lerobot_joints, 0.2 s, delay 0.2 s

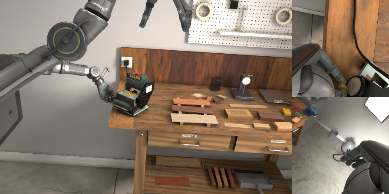R joints 121 6 35 13 -115 27, 708 48 1614, 0 0 -100, 100 0 0, 114, tips 18 -13 147, 25 124 148, 5 125 149, -15 125 145, -33 123 122. L joints -10 72 62 111 -48 81, 484 812 933, 76 -55 -35, 1 -53 85, 1, tips 11 -40 147, 21 -64 148, 8 -53 75, -12 -51 67, -26 -50 61. Torso joints 821. Camera 666 -901 1816, 0 90 -44, 100 3 6
{"right_j1.pos": 120.9, "right_j2.pos": 6.4, "right_j3.pos": 35.2, "right_j4.pos": 13.3, "right_j5.pos": -114.7, "right_j6.pos": 27.2, "right_grip.pos": 100, "right_thumb_x.pos": 17.8, "right_thumb_y.pos": -12.7, "right_thumb_z.pos": 147.0, "right_index_x.pos": 25.1, "right_index_y.pos": 124.1, "right_index_z.pos": 148.4, "right_middle_x.pos": 4.7, "right_middle_y.pos": 124.6, "right_middle_z.pos": 149.1, "right_ring_x.pos": -14.9, "right_ring_y.pos": 125.1, "right_ring_z.pos": 144.7, "right_little_x.pos": -33.4, "right_little_y.pos": 123.0, "right_little_z.pos": 122.4, "left_j1.pos": -9.9, "left_j2.pos": 71.6, "left_j3.pos": 62.2, "left_j4.pos": 111.4, "left_j5.pos": -48.4, "left_j6.pos": 80.8, "left_grip.pos": 1, "left_thumb_x.pos": 11.5, "left_thumb_y.pos": -39.5, "left_thumb_z.pos": 147.3, "left_index_x.pos": 20.5, "left_index_y.pos": -63.6, "left_index_z.pos": 148.4, "left_middle_x.pos": 7.5, "left_middle_y.pos": -53.3, "left_middle_z.pos": 75.0, "left_ring_x.pos": -12.0, "left_ring_y.pos": -51.5, "left_ring_z.pos": 66.8, "left_little_x.pos": -26.2, "left_little_y.pos": -49.8, "left_little_z.pos": 60.9, "t1.pos": 820.6}

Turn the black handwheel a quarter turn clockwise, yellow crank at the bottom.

{"right_j1.pos": 121.0, "right_j2.pos": 6.3, "right_j3.pos": 34.9, "right_j4.pos": 13.2, "right_j5.pos": -114.5, "right_j6.pos": 27.1, "right_grip.pos": 100, "right_thumb_x.pos": 17.7, "right_thumb_y.pos": -12.6, "right_thumb_z.pos": 147.0, "right_index_x.pos": 25.1, "right_index_y.pos": 124.1, "right_index_z.pos": 148.4, "right_middle_x.pos": 4.7, "right_middle_y.pos": 124.6, "right_middle_z.pos": 149.1, "right_ring_x.pos": -14.9, "right_ring_y.pos": 125.1, "right_ring_z.pos": 144.7, "right_little_x.pos": -33.4, "right_little_y.pos": 122.9, "right_little_z.pos": 122.4, "left_j1.pos": -11.3, "left_j2.pos": 71.2, "left_j3.pos": 65.4, "left_j4.pos": 105.3, "left_j5.pos": -39.6, "left_j6.pos": 74.5, "left_grip.pos": 0, "left_thumb_x.pos": 23.1, "left_thumb_y.pos": -60.3, "left_thumb_z.pos": 141.4, "left_index_x.pos": 22.4, "left_index_y.pos": -49.6, "left_index_z.pos": 142.7, "left_middle_x.pos": 7.5, "left_middle_y.pos": -53.3, "left_middle_z.pos": 75.1, "left_ring_x.pos": -12.1, "left_ring_y.pos": -51.9, "left_ring_z.pos": 66.7, "left_little_x.pos": -25.3, "left_little_y.pos": -48.9, "left_little_z.pos": 61.4, "t1.pos": 820.6}
